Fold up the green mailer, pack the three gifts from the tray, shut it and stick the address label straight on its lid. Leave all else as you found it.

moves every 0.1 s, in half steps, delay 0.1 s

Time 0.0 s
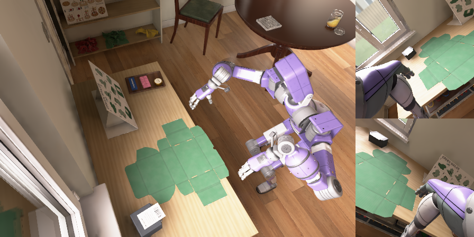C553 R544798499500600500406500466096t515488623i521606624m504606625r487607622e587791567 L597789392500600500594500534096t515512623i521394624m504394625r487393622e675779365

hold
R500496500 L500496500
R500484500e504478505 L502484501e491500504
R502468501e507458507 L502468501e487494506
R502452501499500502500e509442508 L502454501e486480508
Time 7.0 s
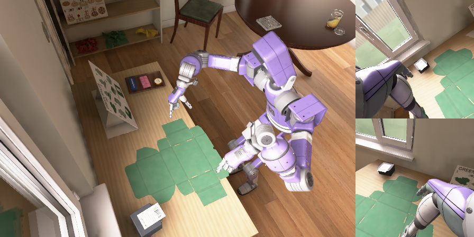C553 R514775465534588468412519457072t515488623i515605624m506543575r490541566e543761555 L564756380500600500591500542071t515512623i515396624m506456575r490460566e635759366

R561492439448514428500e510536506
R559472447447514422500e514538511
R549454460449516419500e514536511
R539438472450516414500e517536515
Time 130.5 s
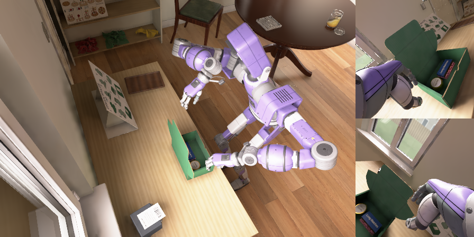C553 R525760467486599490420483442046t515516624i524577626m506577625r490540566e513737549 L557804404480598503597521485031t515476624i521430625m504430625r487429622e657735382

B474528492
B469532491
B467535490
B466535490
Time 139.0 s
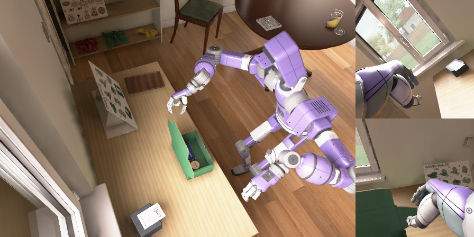C553 R508779470488580441401492509035t515522624i524572625m506572625r490540566e563762565 L581766353466588466575547546027t515474624i523432625m506432625r490460566e689749363

L471528565511522505500e478554498
L471516562508520505500e475544499
L473512554507518504500
L479506546504516505500
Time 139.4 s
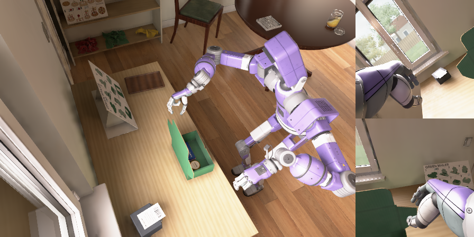C553 R508779470488580441401492509035t515522624i524572625m506572625r490540566e563762565 L574771367457588478580548536027t515474624i523432625m506432625r490460566e683763363

L485506535502512504500
L491502522502508501500
hold
hold
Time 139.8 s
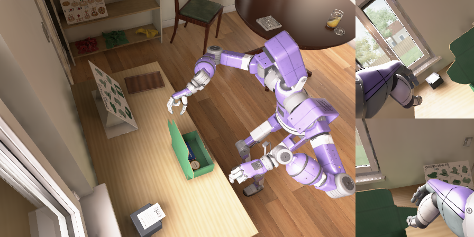C553 R508779470488580441401492509035t515522624i524572625m506572625r490540566e563762565 L572771373455588482582548532027t515474624i523432625m506432625r490460566e681766363

hold
hold
R494502501498502499500 L473492528
R489504503497502498500 L445482558
R483506504497504498500 L426474577
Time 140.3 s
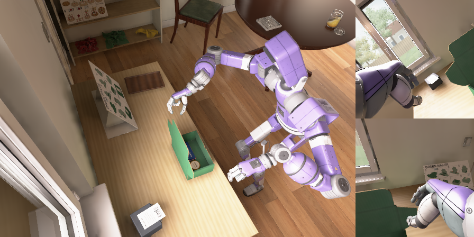C553 R507779470488579440401492510035t515522624i524572625m506572625r490540566e563762565 L569771376455588483582548532027t515474624i523432625m506432625r490460566e677769363

R483506504497504498500 L424474580
R486506503495504497500 L428472578
R489506503495504497500 L427472579
R486506503494506499500 L426474577
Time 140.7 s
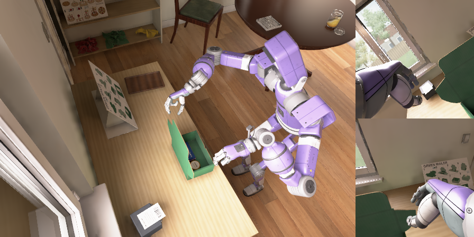C553 R504781471488577438401495513035t515522624i524572625m506572625r490540566e563763565 L552764394455588482582548532027t515474624i523432625m506432625r490460566e640779370

R485506505496506500500 L426474577
R486506503497504498500 L429474576
R487504502497504498500 L428474578501500503500
R486506503495504497500 L422482572
